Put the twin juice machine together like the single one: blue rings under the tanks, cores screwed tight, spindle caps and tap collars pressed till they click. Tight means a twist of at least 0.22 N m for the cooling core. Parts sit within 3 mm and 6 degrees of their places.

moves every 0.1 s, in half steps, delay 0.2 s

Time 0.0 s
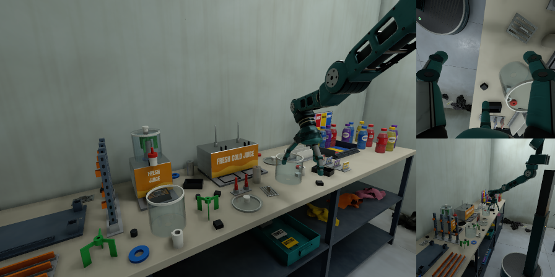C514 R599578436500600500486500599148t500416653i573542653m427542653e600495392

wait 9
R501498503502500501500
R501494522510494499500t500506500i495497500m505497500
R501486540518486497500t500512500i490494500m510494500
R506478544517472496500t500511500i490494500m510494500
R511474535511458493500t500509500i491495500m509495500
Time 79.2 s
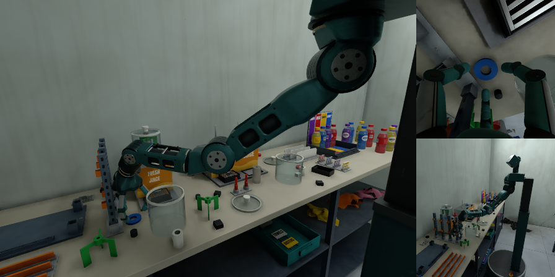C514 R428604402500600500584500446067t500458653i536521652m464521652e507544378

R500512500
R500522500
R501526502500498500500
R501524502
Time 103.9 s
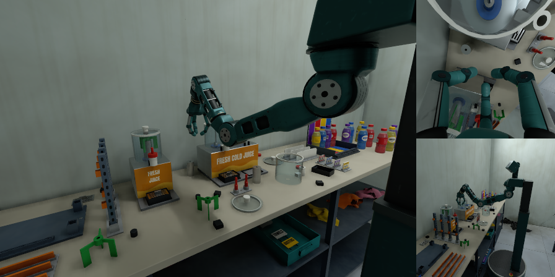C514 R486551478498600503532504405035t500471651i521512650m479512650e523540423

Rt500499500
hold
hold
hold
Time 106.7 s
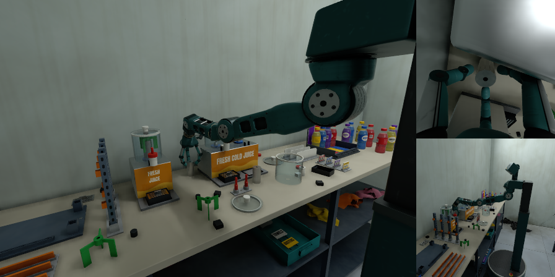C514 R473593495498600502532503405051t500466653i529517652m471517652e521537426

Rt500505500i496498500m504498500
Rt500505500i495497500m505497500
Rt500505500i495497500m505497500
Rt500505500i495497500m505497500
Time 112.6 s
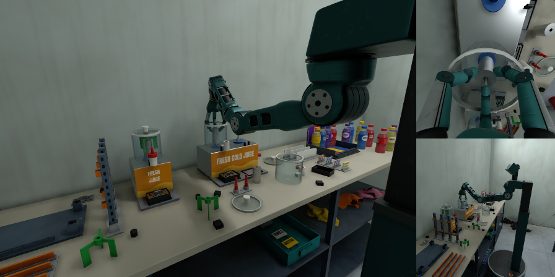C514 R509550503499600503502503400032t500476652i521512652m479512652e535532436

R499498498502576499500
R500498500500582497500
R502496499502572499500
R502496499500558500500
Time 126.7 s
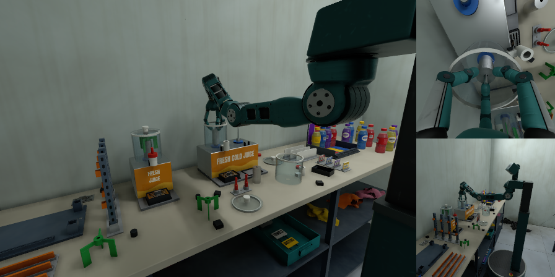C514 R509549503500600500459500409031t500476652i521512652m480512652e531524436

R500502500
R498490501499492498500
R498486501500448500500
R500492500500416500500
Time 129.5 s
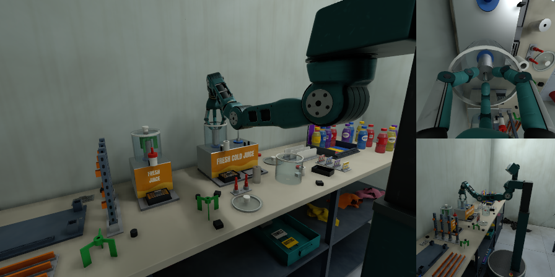C514 R509547502500600500508500400030t500477653i520511652m480512653e534527437

R500514497499586498500
R499514498499600498500i501500500
R500514500499588498500
R500512500499574498500
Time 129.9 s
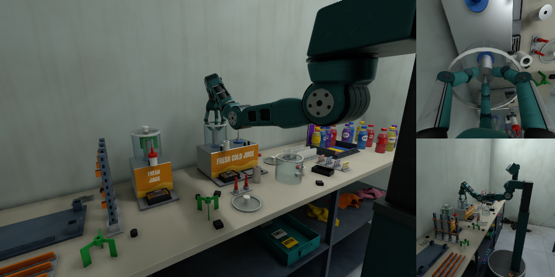C514 R509549502500600500474500404030t500477652i520511652m480512653e533527436

R500510500499564498500i500500501
R499500498499526498500
R499490498499480498500
R500490500498438501500m501499499
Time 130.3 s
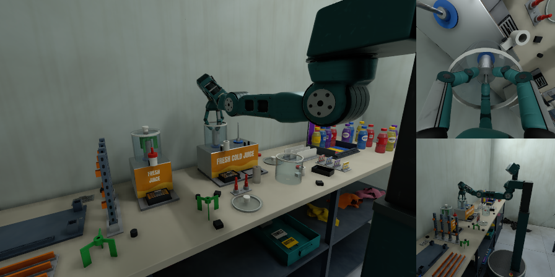C514 R509549502500600501431500428031t500477652i520512652m479512653e529514436

R502494499500408500500
R504498499500392500500
R503502500500390500500m499500500
R501512502
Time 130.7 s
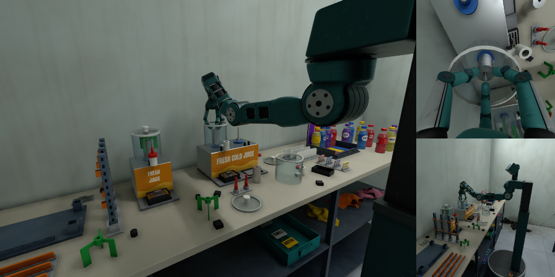C514 R509547502500600500477500403029t500477652i520512653m481511652e531523436

R500520500500504500500
R499516498500562500500
R499514498497598500500i500500499
R498514501499598498500m500500501
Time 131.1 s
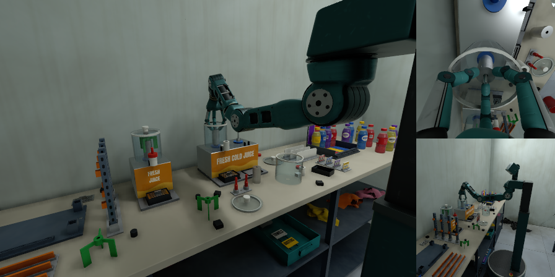C514 R509549502500600500503500400030t500477652i520512653m480512652e535530437

R500512500499580498500
R499512498499570498500t500499501m500500501
R500506500499552498500i498499500
R500494497499508498500
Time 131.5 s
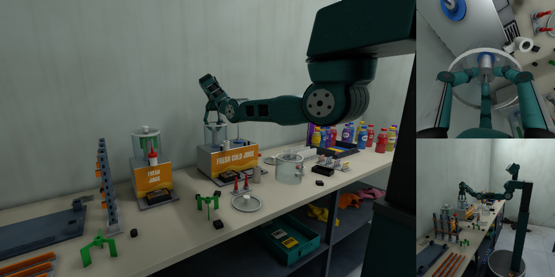C514 R509549503499600501442500419031t500477652i521512652m480512652e530521436

R499488498497462500500
R500492500497424500500
R503496500500398500500
R504500499500388500500
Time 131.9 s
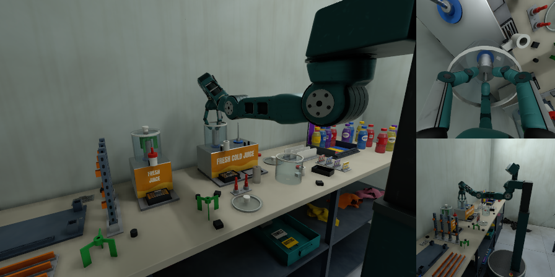C514 R509548502499600500447499415030t500476653i520511652m480512653e529517436

R503504500502406499500i501500500
R501514502501466502500
R500520500500528500500
R499516498499578498500
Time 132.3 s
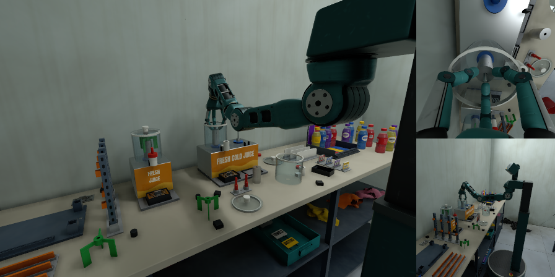C514 R509548502500600500515500401030t500476653i520511652m480512653e535529437

R499514498497600500500
R500512500499592498500t500502499
R500512500499576498500
R500510500499568498500m500500499
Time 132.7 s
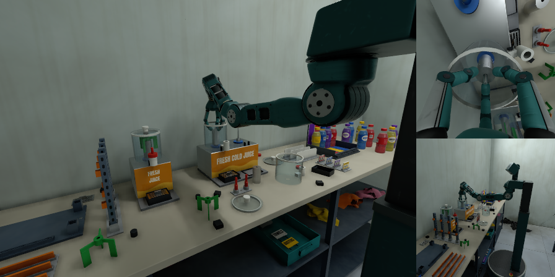C514 R509549502499600500460500408031t500476653i521512652m480512653e532525436

R502502499499536498500i499499500
R500490497499490498500i498499500m501499499
R499486498499444498500t500502499i497498499m503498499
R500492500500410500500t500500501i499500500m501500500
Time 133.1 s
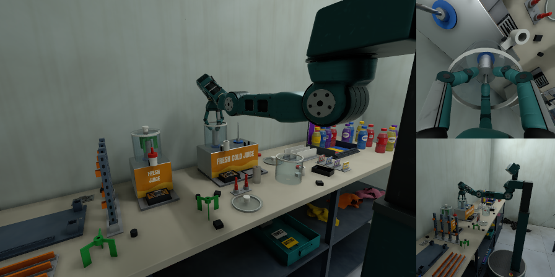C514 R509549502500600500432500426032t500476652i521512653m479512652e529514436

R503500500500394500500t500500501
R503502500500388500500
R503502500500414500500
R501500502500462500500
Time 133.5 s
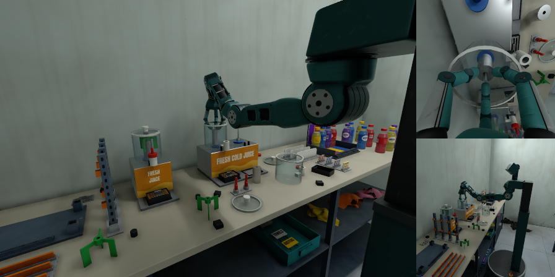C514 R509548502500600500494500400029t500477653i520511652m480511652e532526436

hold
hold
R500502497500504500500
R502512499500518500500
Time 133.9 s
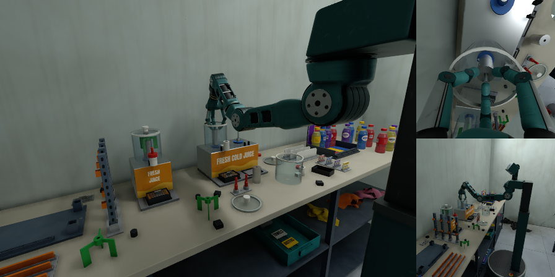C514 R509548502500600500522500402029t500477653i520511652m480511652e536529437

R499520498500540500500
R497516500500574500500
R498516501497598500500m499500501
R498514501499594498500t500500499
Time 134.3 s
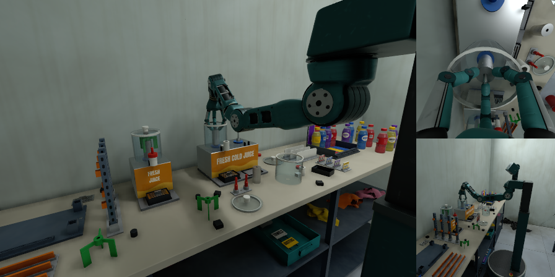C514 R509549502499600501500501400029t500477653i520511652m481511651e535530437

R498514501499578498500m499501502
R500514500499570498500
R500506500499542498500m498501502
R500494500498496497500
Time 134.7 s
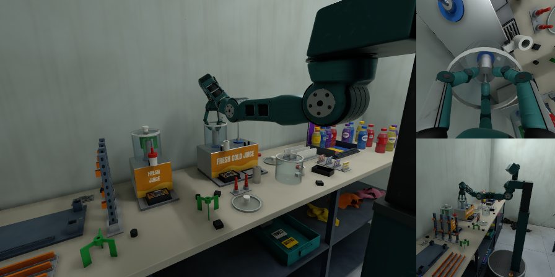C514 R509549502499600501439500421029t500477652i520512652m481511652e530520436

R500490500498452497500
R500492500500416500500
R502496499500396500500m500500499
R503502500500386500500t500500501
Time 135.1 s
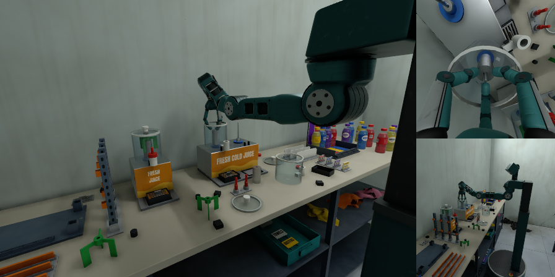C514 R509548502500600500451500413030t500477652i520512652m479512653e529518436

R501508502500416500500m501500499
R501518502500478500500
R500518500500540500500
R499514498498586501500
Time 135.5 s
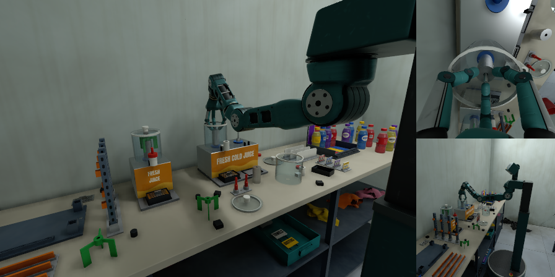C514 R509549502500600500515500401030t500477653i520512652m480512652e535529437

R499514498498602501500
R500512500499590498500m500500501
R500512500499576498500t500501499
R500510500499564498500i500500501
